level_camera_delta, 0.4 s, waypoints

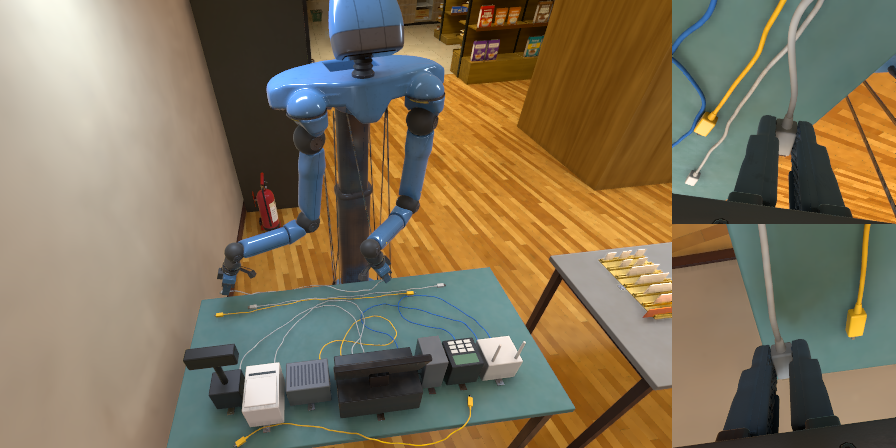R -516 1122 929, -37 93 -6, 15 0 -99, 14. L 157 1124 972, 32 93 16, -48 1 88, 14. Base. Camera 1195, -3 64 77, 100 5 0

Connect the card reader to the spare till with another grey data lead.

R630492430501459500486 L554492439503552498486 B500500500
